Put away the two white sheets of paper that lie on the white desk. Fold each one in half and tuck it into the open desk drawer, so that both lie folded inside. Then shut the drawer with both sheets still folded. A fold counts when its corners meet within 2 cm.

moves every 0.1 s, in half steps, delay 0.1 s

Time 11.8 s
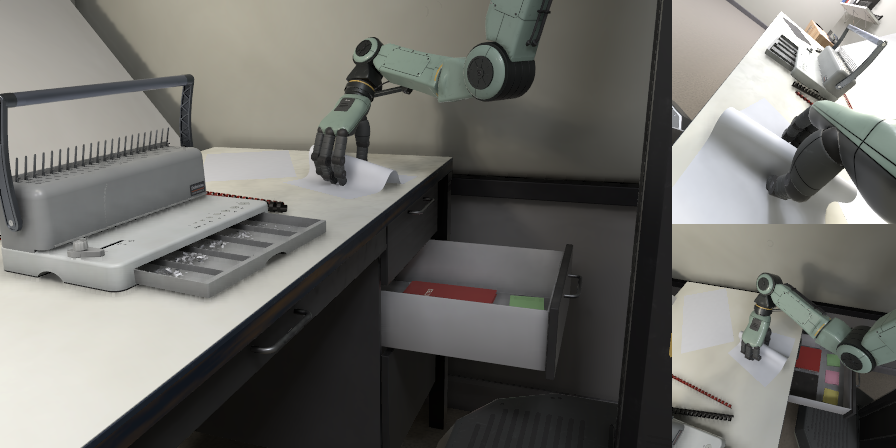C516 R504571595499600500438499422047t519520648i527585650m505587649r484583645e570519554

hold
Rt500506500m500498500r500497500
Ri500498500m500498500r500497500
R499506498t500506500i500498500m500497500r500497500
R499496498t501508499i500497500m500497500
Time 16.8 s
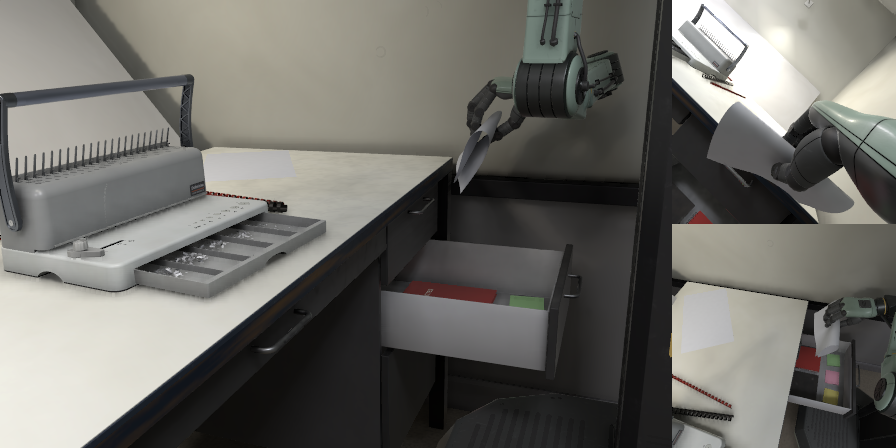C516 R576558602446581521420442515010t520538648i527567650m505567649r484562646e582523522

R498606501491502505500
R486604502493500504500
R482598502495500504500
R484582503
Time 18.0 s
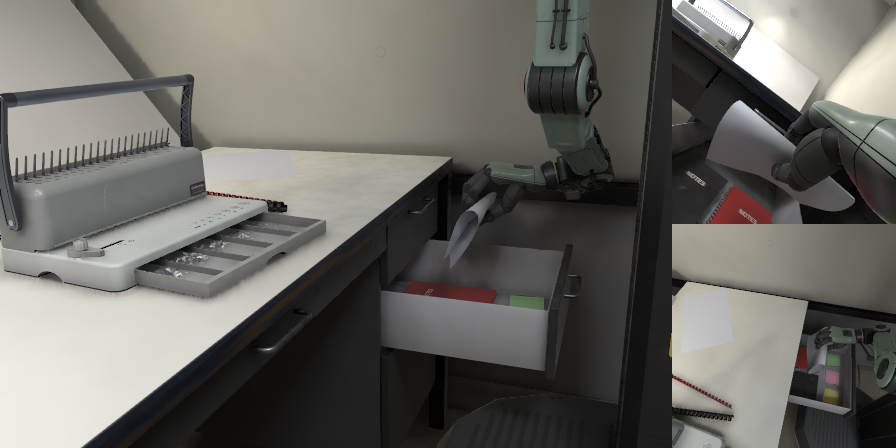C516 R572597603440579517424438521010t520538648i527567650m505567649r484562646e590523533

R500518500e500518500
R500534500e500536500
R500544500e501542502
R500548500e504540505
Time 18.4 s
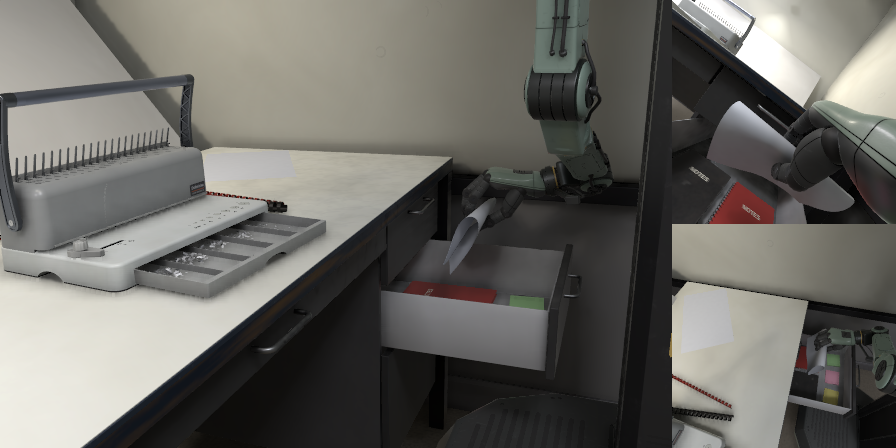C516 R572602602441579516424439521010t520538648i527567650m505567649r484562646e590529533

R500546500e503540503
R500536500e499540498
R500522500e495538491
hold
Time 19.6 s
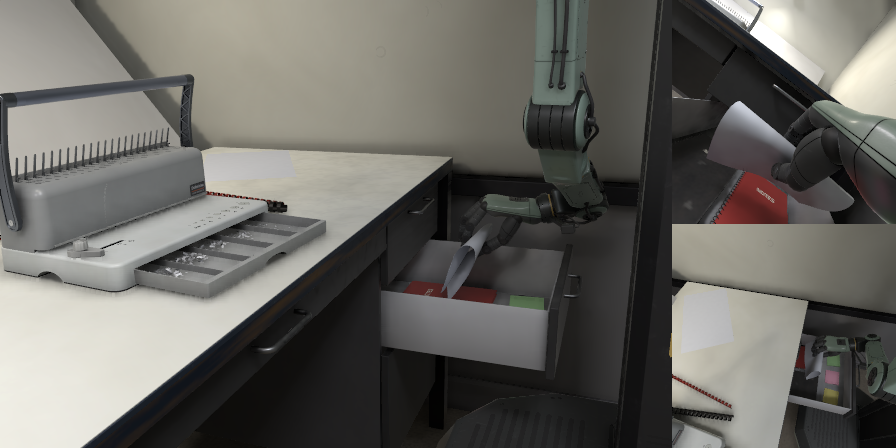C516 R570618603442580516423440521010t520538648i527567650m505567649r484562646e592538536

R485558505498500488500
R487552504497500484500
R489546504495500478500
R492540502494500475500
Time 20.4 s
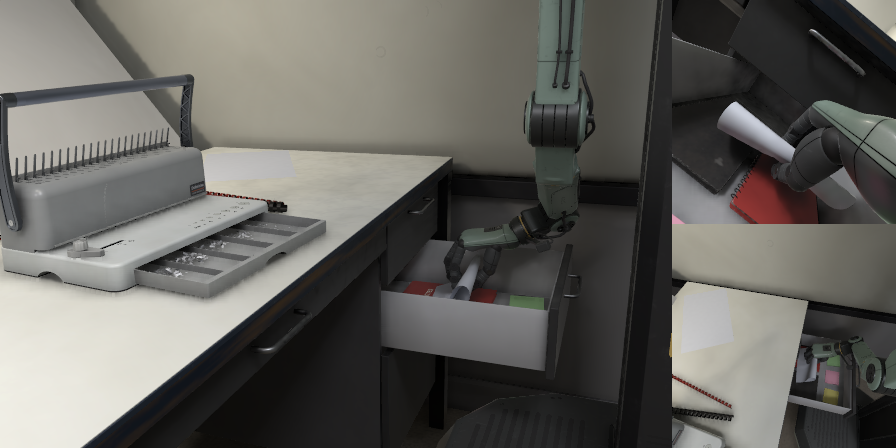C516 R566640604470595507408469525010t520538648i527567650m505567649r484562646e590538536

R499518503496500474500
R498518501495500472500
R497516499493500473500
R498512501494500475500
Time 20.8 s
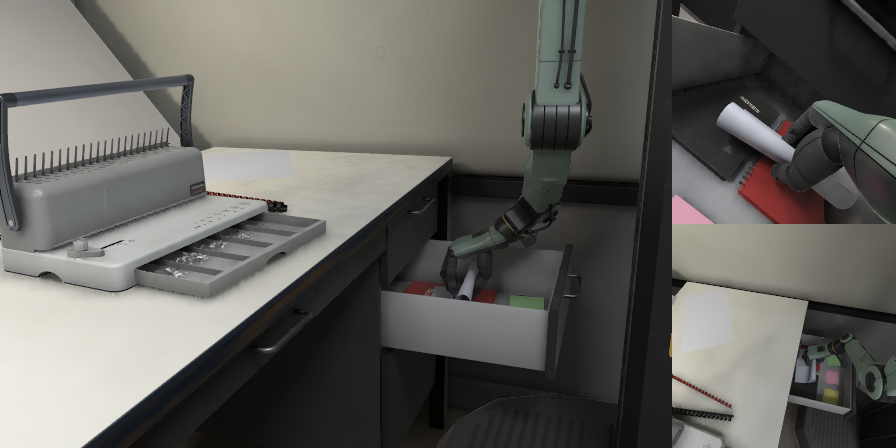C516 R567644604490599502404490526010t520538648i527567650m505567649r484562646e588538533

R498508501496500480500
R500506500498500488500
hold
hold
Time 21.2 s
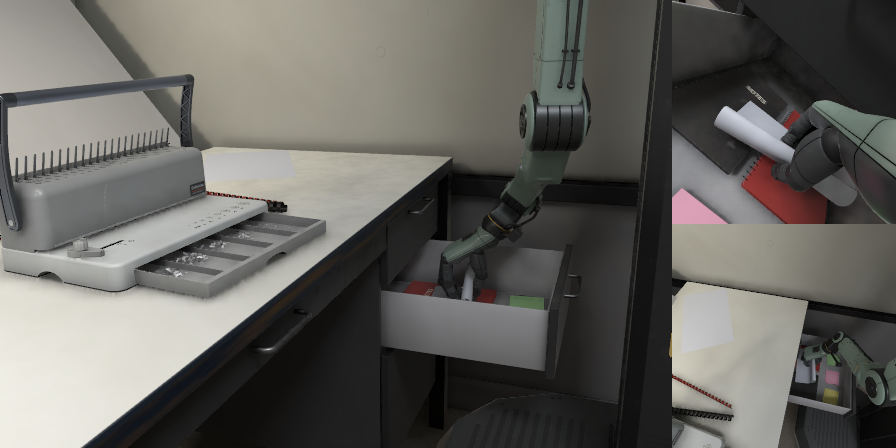C516 R567646604503600499404503526010t520538648i527567650m505567649r484562646e588538532

R500500500500500500500
hold
hold
R500500500499500498500t500495501i501507501m500507502r499508501
R502500499t500485501i501518501m500514501r499520501
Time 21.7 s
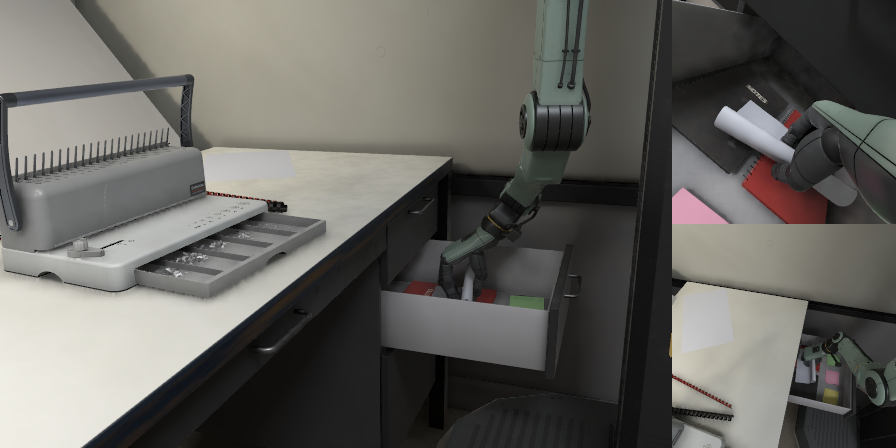C516 R567646604504600499404504526011t520537648i527568650m505568649r484564646e588538532

R504500499499500496500t500479500i500522500m500527500r500531500
R506500498t500482499i500524499r501523499
R506500498499500496500i499521499m500515500
R506500498t500496500i500516499m500506500r500507499
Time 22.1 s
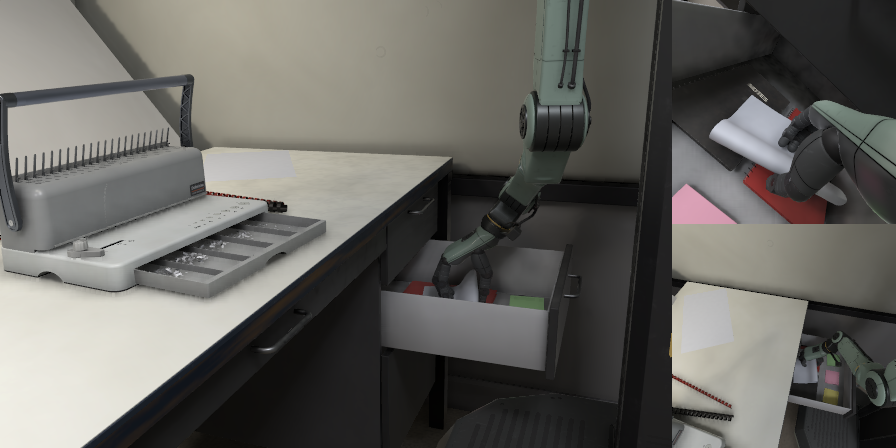C516 R568646604506600498404506526059t519517648i527595650m505594650r484592646e588538531

R506500498499500496500i500510499m500503500
R506500498
R504500499499500496500i500498500m500501500
R506500498i500494501
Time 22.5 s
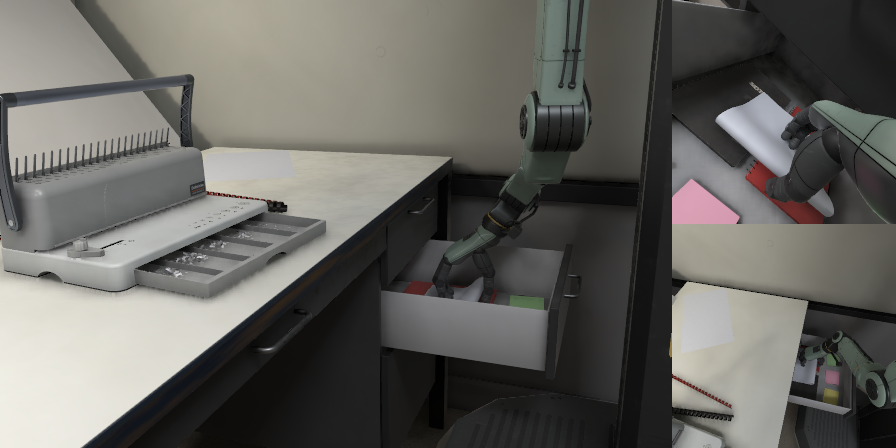C516 R569646603508600498404509526066t519515649i527604649m505598650r484597645e588538531

R506500498499500496500i500493501
R506500498499500496500i500495501
R504500499499500496500i500496501
R506500498499500496500i500497500m500499500
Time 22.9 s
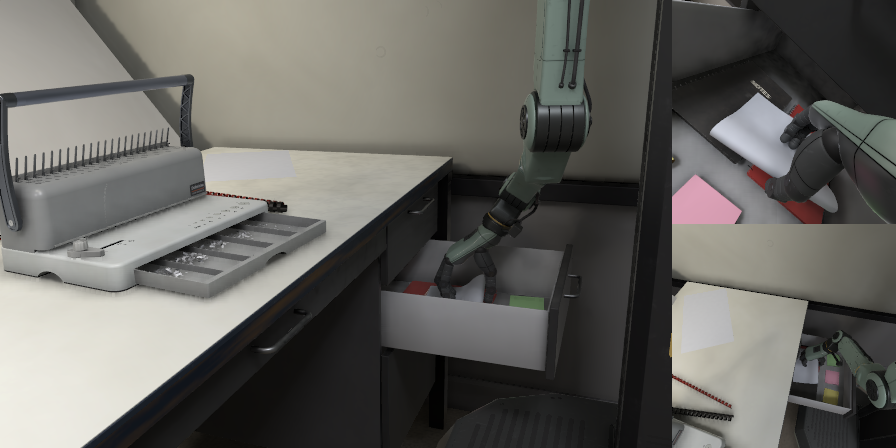C516 R571645603510599497404511527063t519515649i527598650m505598650r484597645e588538530

R506500498499500496500i500497500
R506500498499500496500
R504498499499500496500
R504498499499500496500
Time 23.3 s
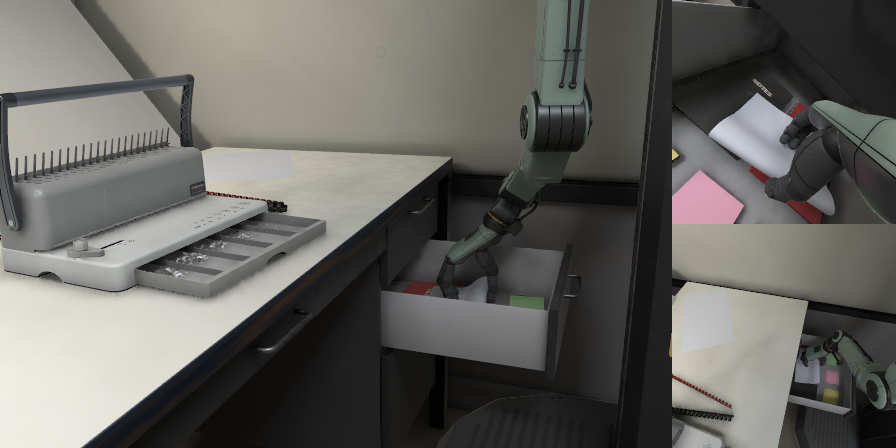C516 R572645603513599496404513526062t519515649i527595650m505597650r484597645e588538530

R504500499499500496500
R502500499
Ri501500500
Ri501501500
hold
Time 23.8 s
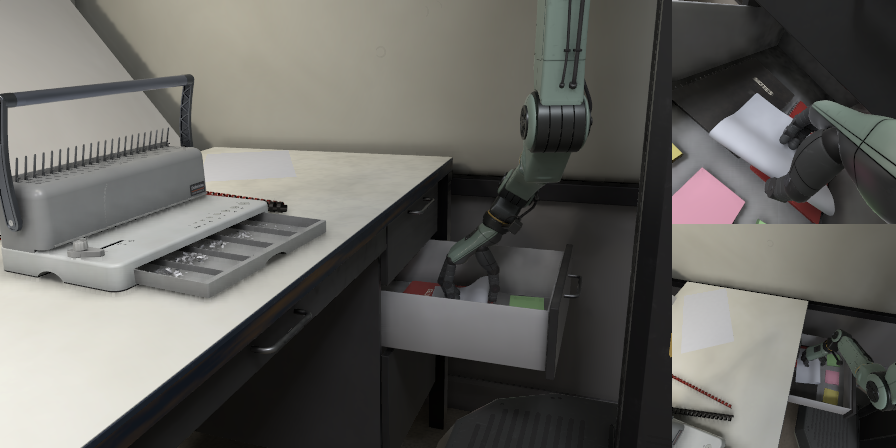C516 R572645603514599496405515526062t519515649i528596650m505597650r484597645e588538529

Ri500501500
R500500500499500496500
R496496501498500486500
R490492501494500475500t500502500i499498500m500499500r500498500
R486492502492500469500t500505500i499495500m500495500r500495500
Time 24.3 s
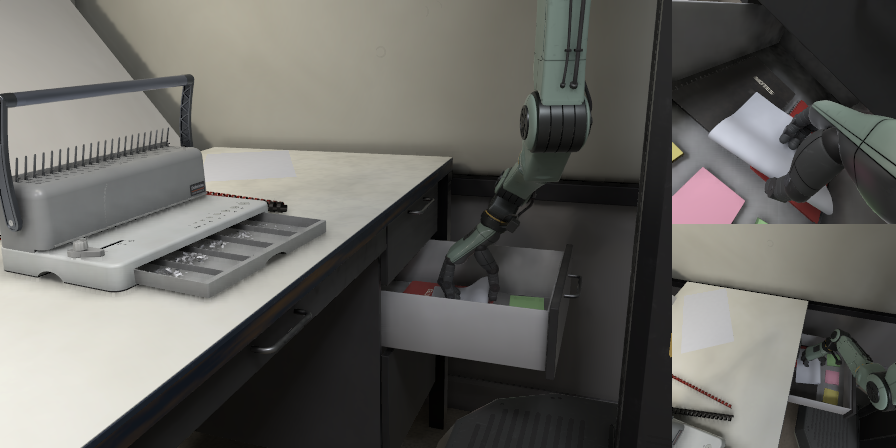C516 R572644603522597494406523526062t519515649i528596650m505597650r484597645e588538529

R487494504493500471500i500495500
R489498504493500479500t500501500i500499500m500500501r500496500
R490500503496500489500t500505500i500498500m500499500r500495500
R498502501501500504500t500508499i500496500m500498500r500495500
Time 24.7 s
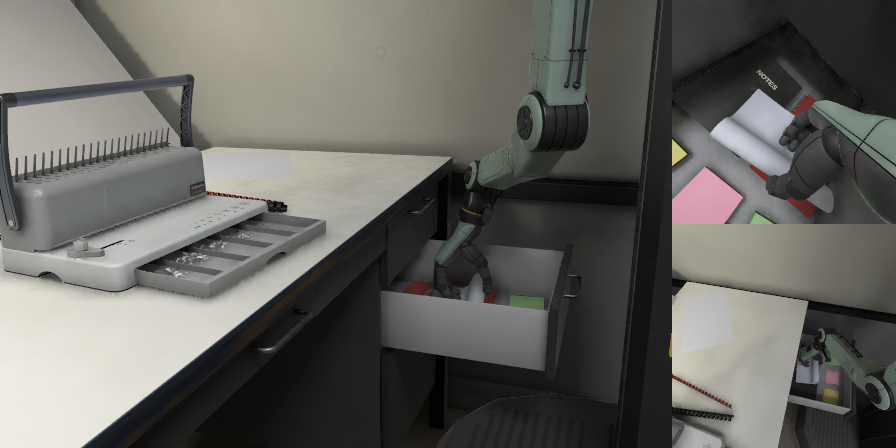C516 R570643603540591489412542524055t519519649i527592650m505594650r484592645e587538532

R506504498504500520500
R510506497507500529500t500507499i500495499m500497499r500497500
R510508499510500530500t500503500m500497500r500496500
R510510497510500530500t500501500i500498500
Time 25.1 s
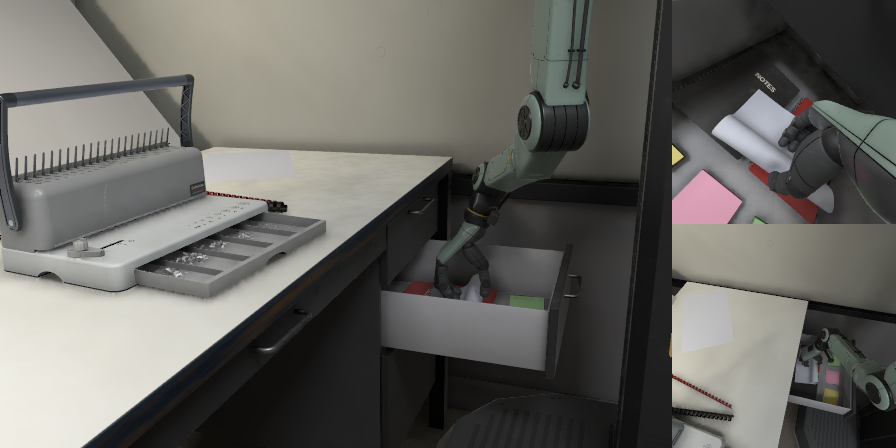C516 R571644603526596493407527526043t520527648i527587649m505590649r484587645e588538530

R508510498507500529500t500499500
R506508498506500525500m500499500r500498500
R506508498507500521500
R504508499506500517500
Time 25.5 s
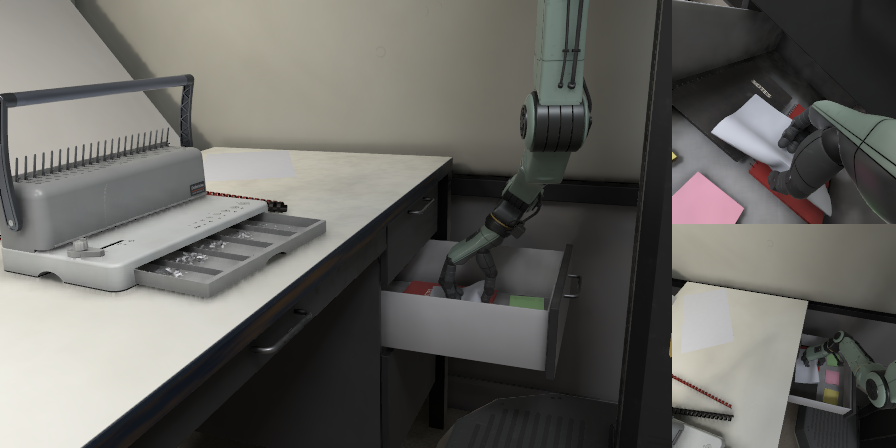C516 R571646603504600499404505527042t519526648i527586650m505588650r484583645e588538531

R504506501502500512500
R502504499500500506500
Rt499499501
hold
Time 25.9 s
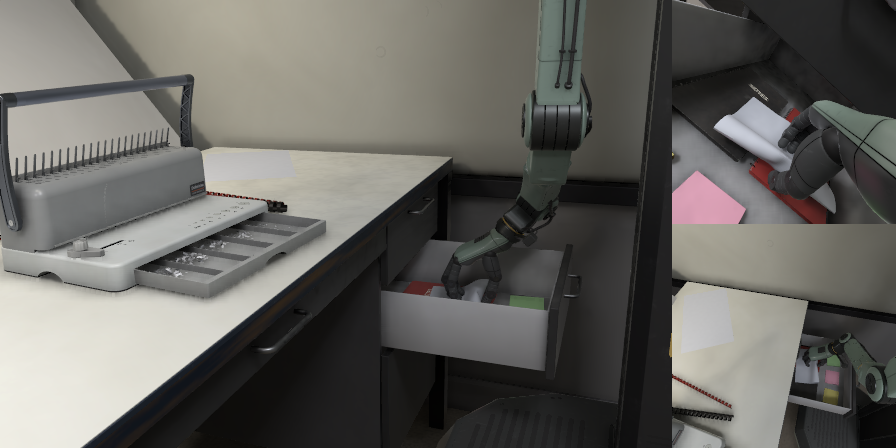C516 R572646603496600501404496527042t520526648i527586650m505588650r484583645e589538533

hold
R499504498498500492500t499498500i500502500m500501500r500501501
R499500498495500485500t499492500i500508500m500507500r500509501
R502496499497498484500t500485500i500514500m500512500r500517500
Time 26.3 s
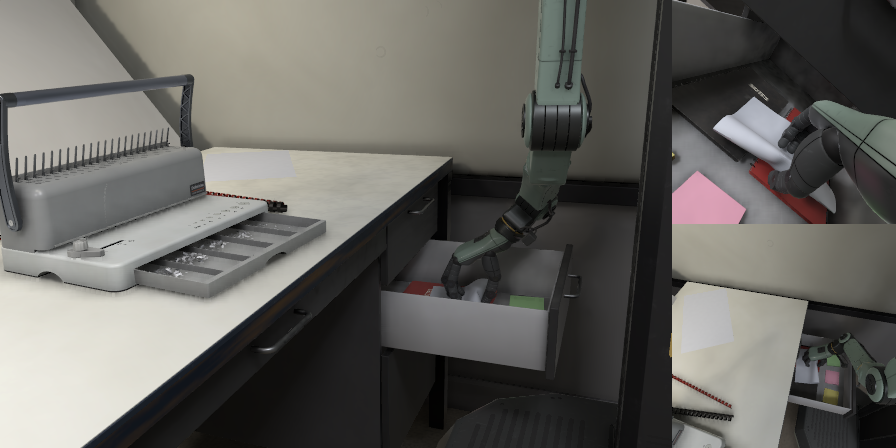C516 R572647603501600499404501527043t519525648i527587650m505589650r484583646e588538532

R504494499498500486500t500486500i500515500m500513500r500517500
R502494499497500484500i500512500m500511500r500512499
R500492500495500478500m500506500
R498490501491500471500t500498500i500502500m500502500
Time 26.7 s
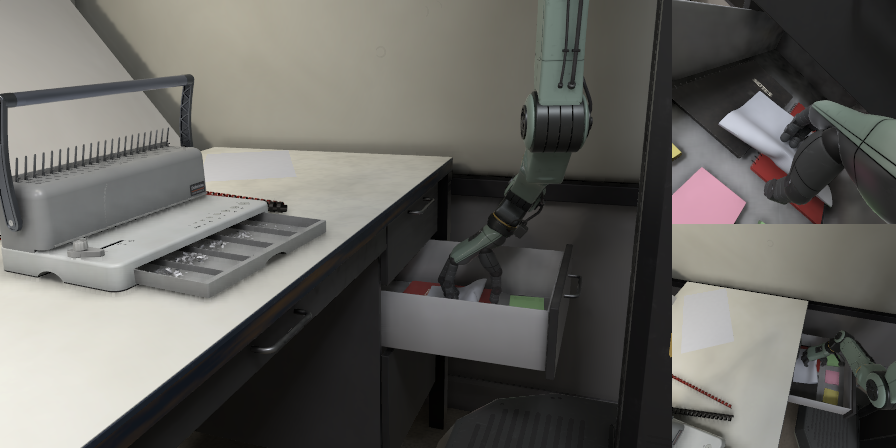C516 R573645603513599497404514526073t519511648i527603650m505603650r484602645e588538529

R494490500489500468500r500501500
R492490501491500465500m500499500
R492492502491500467500m500499500
R494496502496500480500
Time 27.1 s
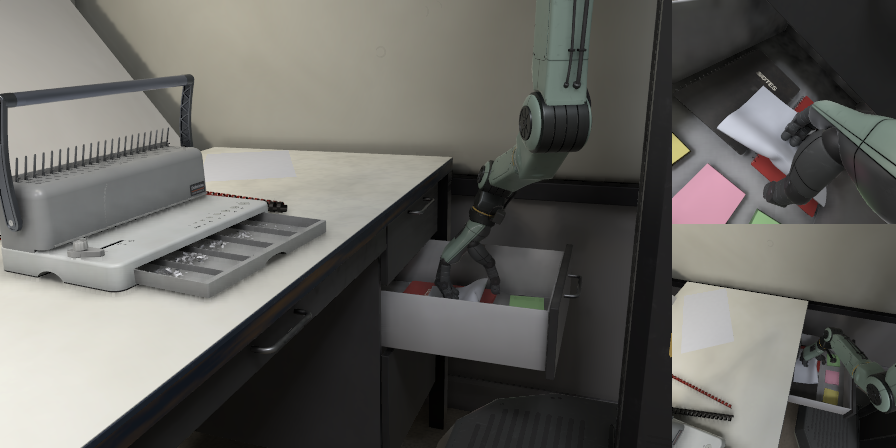C516 R572642602537592490411539524075t519509648i527604650m505604650r484603645e587538530

R498498501i500499500m500499500
hold
hold
Rt500501500i500499500r500499500
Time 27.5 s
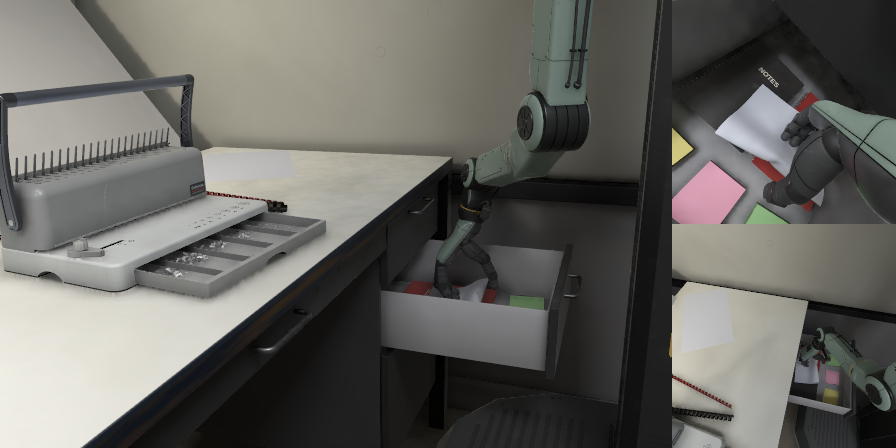C516 R572642603542590489413544524074t519509648i527603650m505603650r484603645e587538531

R498502501t500505500i500495500m500496500r500496500
R496502501t500508500i500492500m500493500r500493500
R494500502t500510500i500490500m500490500r500490500
R494498502t500511500i500489500m500489500r500489500
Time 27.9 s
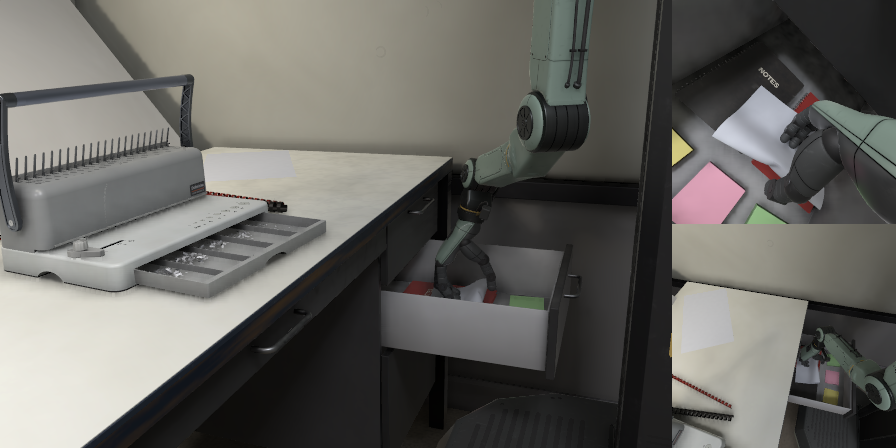C516 R572642603542590489413544524060t519516649i527595650m505596650r484597645e587538531

R494494502t500510500i500489500m500489500r500489500
R494492502501500502500t500509500i500489500m500489500r500489500
R496492501t500509500i500490500m500489500r500490500
R496492501499500503500t500509500i500496500m500495500r500495500
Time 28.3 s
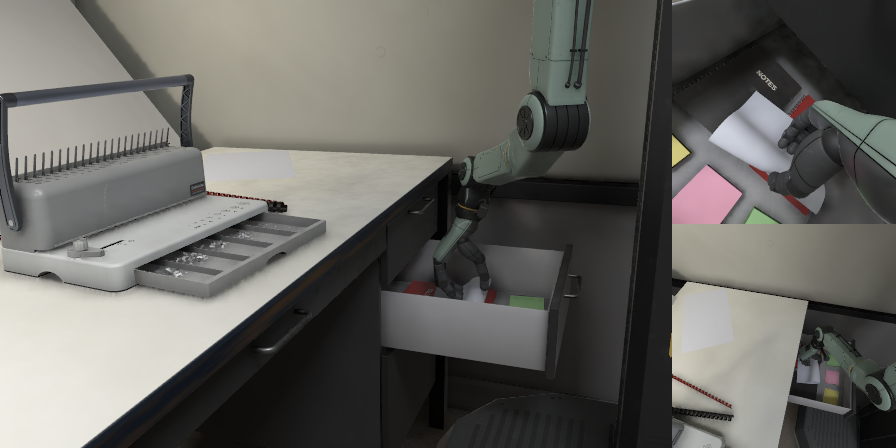C516 R570640603541590489413543524036t519527649i527582650m505583650r484583645e587538531

R494494502t500503500i500497500m500496500r500497500
R494494502501500502500t500503500
R496496501i500497500r500496500
R496498501501500504500t501507498i500495499m500498499r500494500
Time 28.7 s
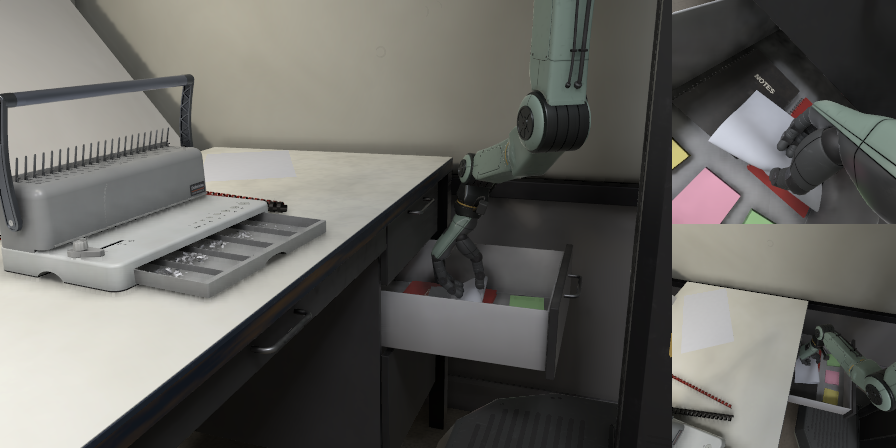C516 R569639603540591489412542524028t519532649i527579650m505579650r484579645e587538530

R496500501t501508498i500494499m500497499r500494500
R496502501501500504500i500496499r500495500
R494506502501500504500t500502500
R496510501
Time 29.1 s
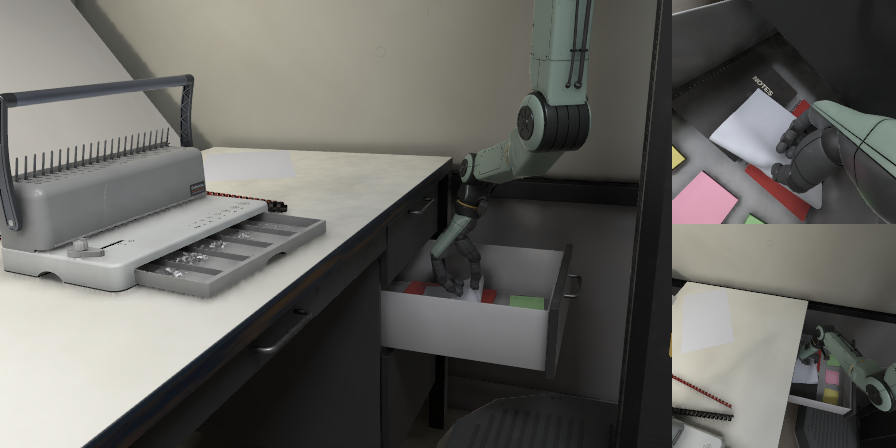C516 R568640604537592490411539524018t520538647i527574649m505576649r484573645e587538531

R496512501501500502500t500498501m500500501
R496516501i500501501r500499500
R497518499501500502500t500498501m500499501
R499518498r500498500
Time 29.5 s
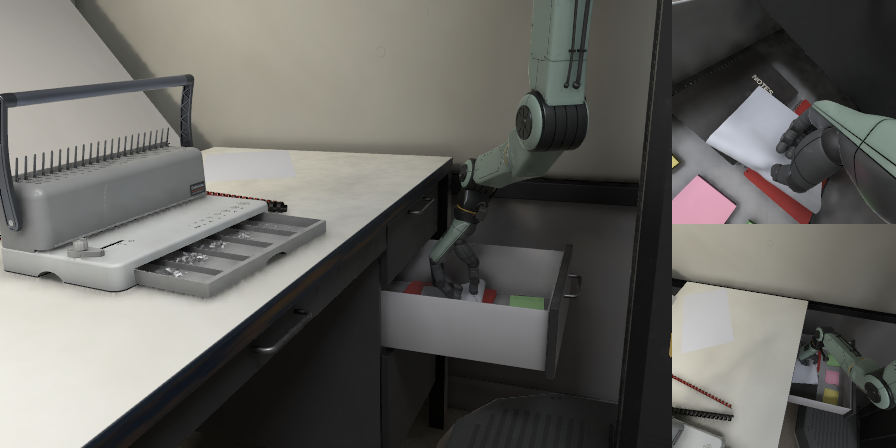C516 R567643604536593490411538525020t520536648i527575650m505576650r484572645e587538532

R502512499i500499500
Rm500499500r500498500
R500500500m500499500
hold
R500500500501500502500
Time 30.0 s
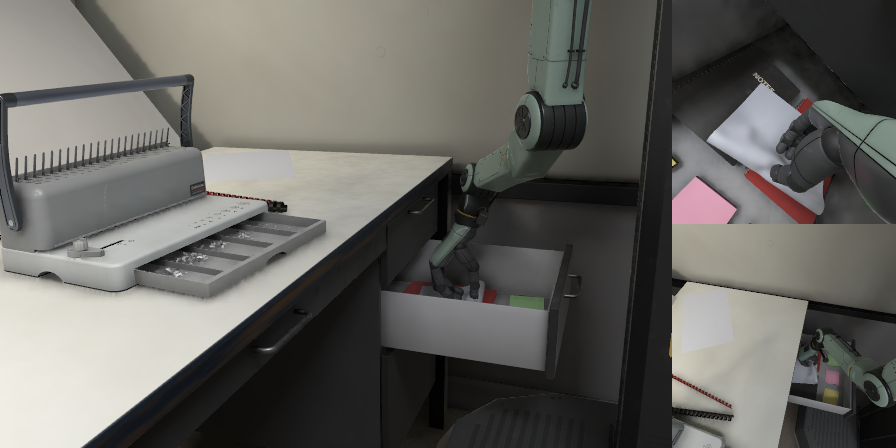C516 R567645604536593490411537525020t520536649i527574650m506575650r484569645e587538533

R504496499504500513500
R508492498506500523500
R515492495506500523500t499500500
R520492496506500519500
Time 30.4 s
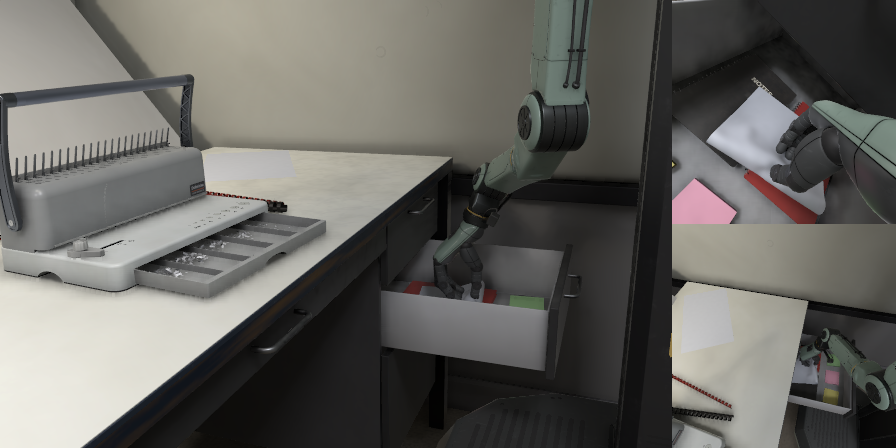C516 R569643604523597494406524526020t520536649i527574650m506575650r484569645e588538530

R521498493505500515500
R519502494502500514500m500499500
R520504496502500514500
R516504497504500511500r500499500
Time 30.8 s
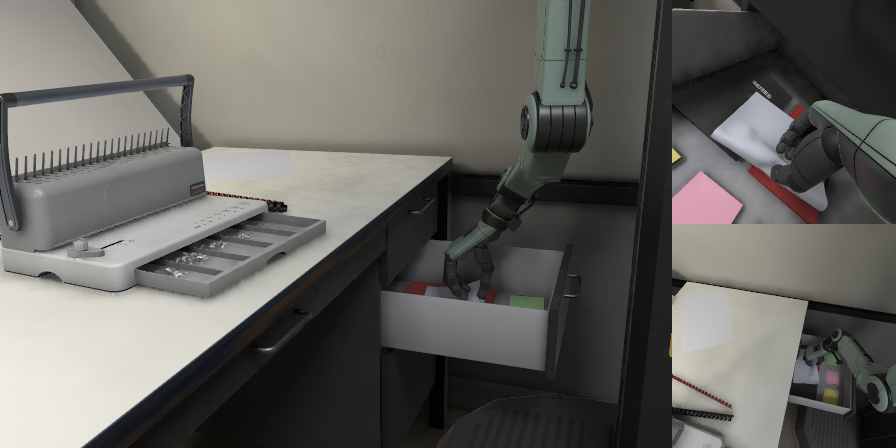C516 R572643603511599497404511526019t519536649i527574650m506574650r484569645e588538529

R508504498i500499500
hold
R500502500
R500502500500500500500t500501500
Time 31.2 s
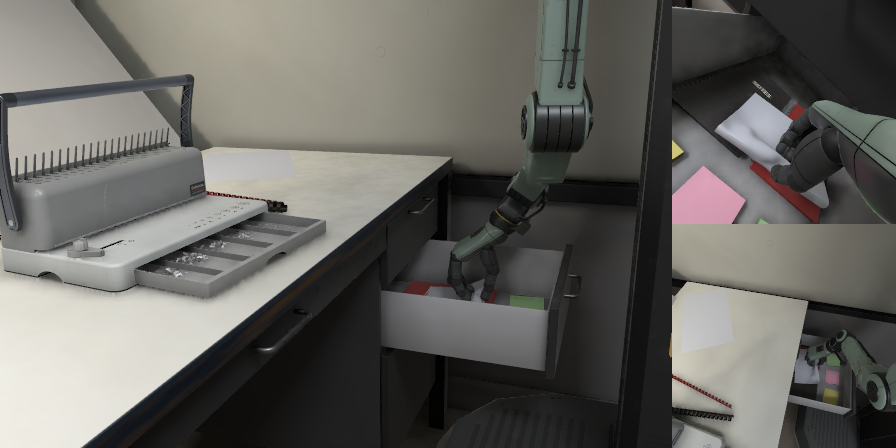C516 R573644602509600498404509526019t519536649i527574650m506574650r484568645e588538529

hold
R500500500499500498500
R497504499495500485500t500498500i500502500m500503500r500504500
R494506500491500471500t500494500i500507500m500507500r500510500
R492504502491500467500t500492500i500510500m500510500
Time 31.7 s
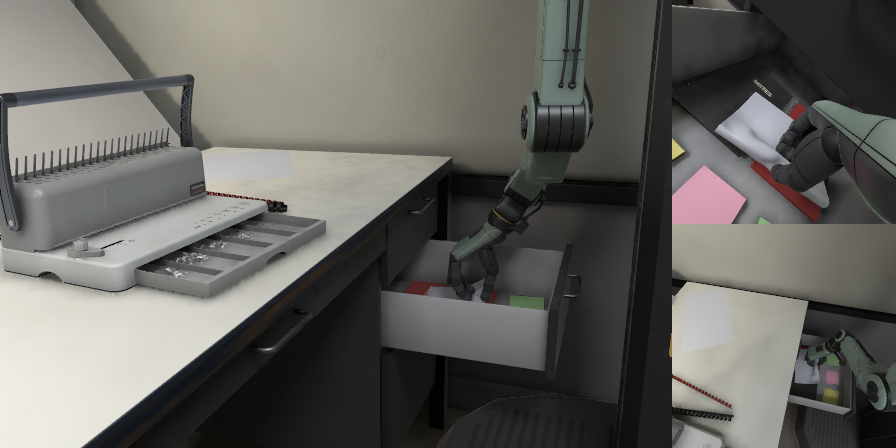C516 R573644602517599495405517526020t519536648i527575650m506575650r484570645e588538529

R495502504491500467500t500493500i500510500m500509500r500511500
R496498501492500469500i500506500r500509500
R498496501493500473500
R499496503494500477500i500503501
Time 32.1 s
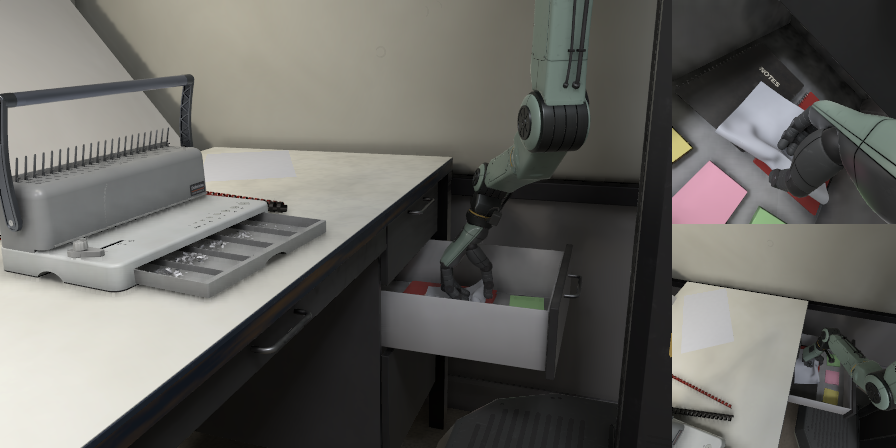C516 R573644602540591489412542524037t519528648i527584649m505585650r484584645e587538532

R498496501496500480500
R498498501498500488500
R500500500499500496500
hold
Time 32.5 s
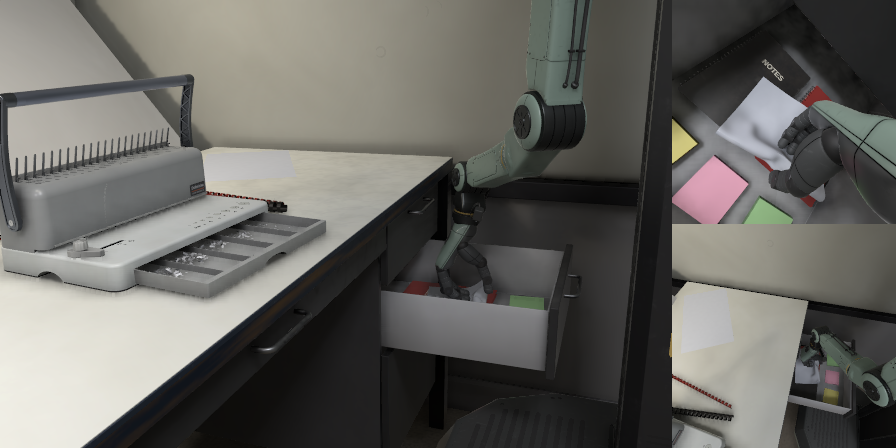C516 R573643602551585486418553523038t519528648i527585650m505585650r484585645e587538534

Ri501501500
R500500500
R502494499502500506500
R503488497502500514500
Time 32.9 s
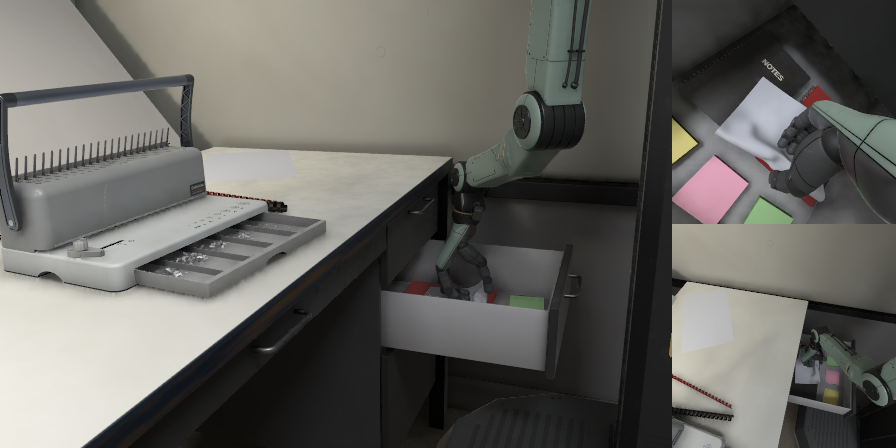C516 R574643602549586487417551523039t519527648i528586650m505585650r484585645e587538533

R508480498505500522500
R510476497507500527500i499499500
R508474498508500531500
R508474498509500533500
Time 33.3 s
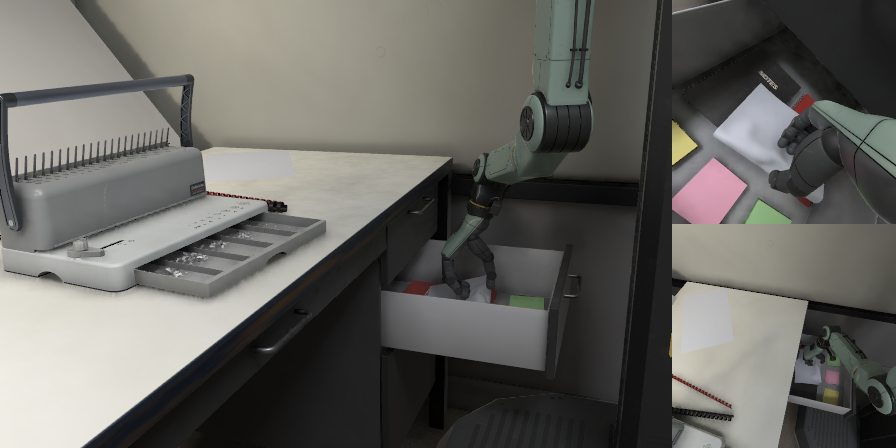C516 R574638602531595491409532525039t519527648i527585650m505585650r484585645e588538526

R508476499508500531500
R506480500509500527500
R504486501506500519500
R502492499504500511500
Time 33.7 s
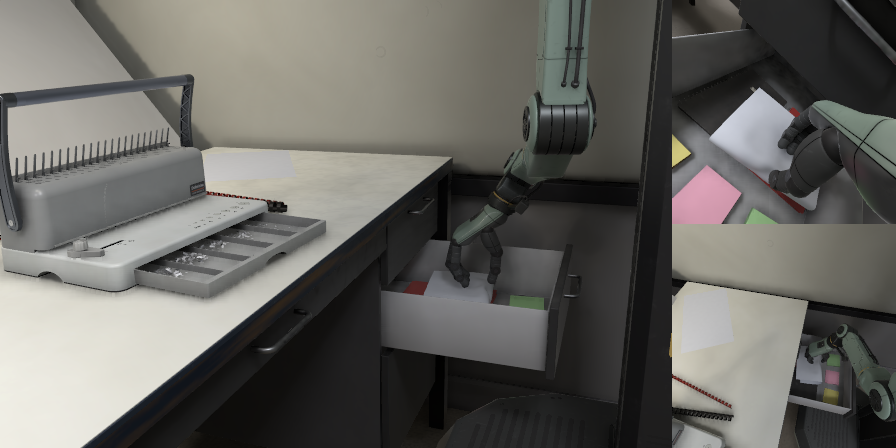C516 R575633602511599498404511526038t519527648i527585650m505585650r484585645e587538523

hold
hold
R500500500
hold
hold
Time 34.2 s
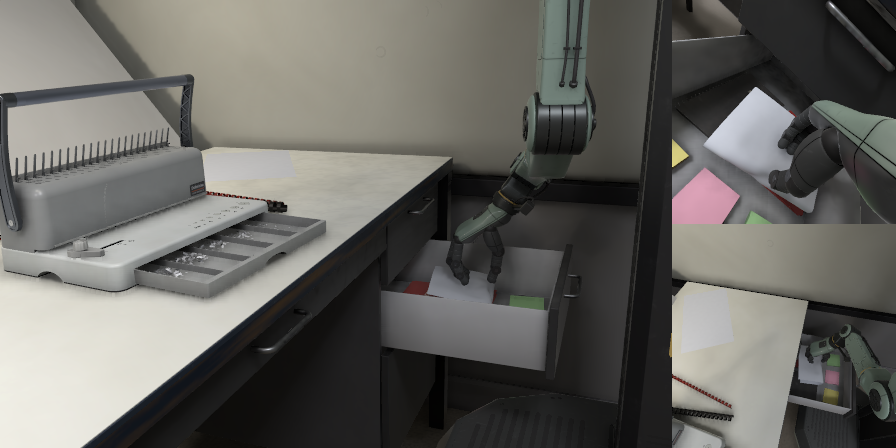C516 R575633602509600498404509526038t519527648i527585650m505585650r484585645e586538523

hold
hold
hold
R494508502499500504500i500498500m500499500r500499500
R487514504500500506500t501502500r500498500
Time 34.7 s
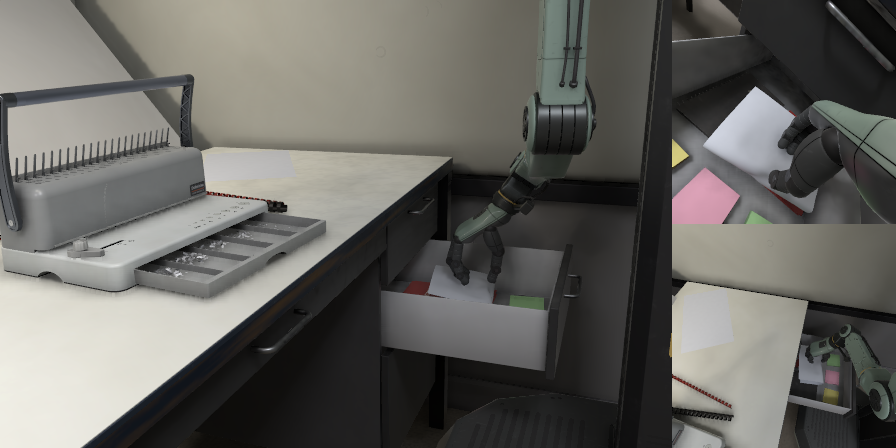C516 R574634602508600498404508526038t519527648i527585650m505585650r484585645e587538524

R485516505502498506500t501506499i500496499m500498499r500494500
R484516503502498506500t501500500i500499500m499500500r500498500
R484518503502498506500t500503500i500497500m500499500r500496500
R487516504502498506500t500499500i500501500r500502500
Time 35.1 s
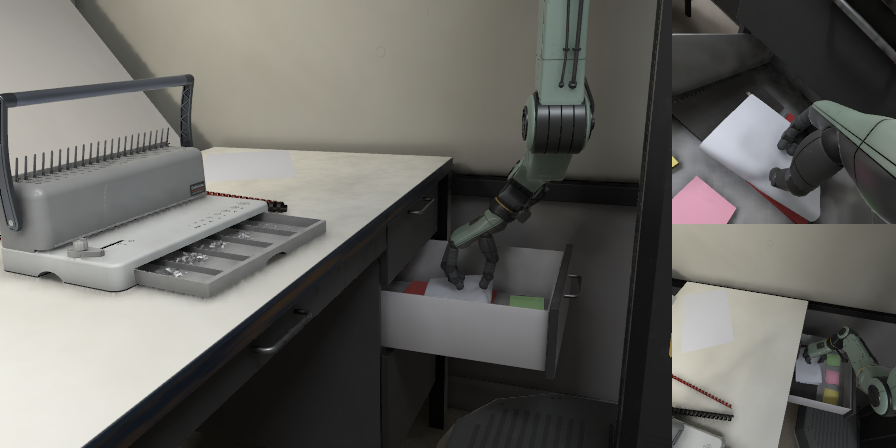C516 R570638603503600499403504525034t520530648i527582650m505584650r484581645e587538527

R492510502t500502500i500499500r500499500
Rt500499500i500502500m500499500r500503500
hold
hold
R504504499501500502500
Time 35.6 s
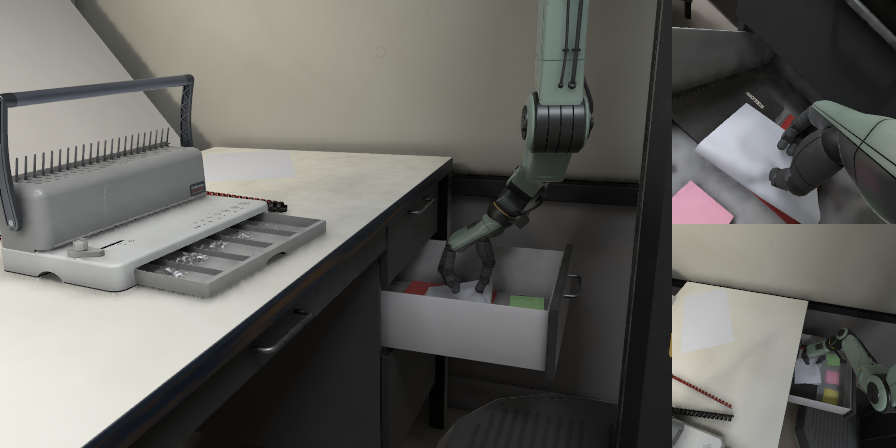C516 R569639603502600499403502525033t520530648i527583650m505583650r484583645e587538528

R510510497501500504500
R514514498502500506500
R514512498
R513512496501500504500
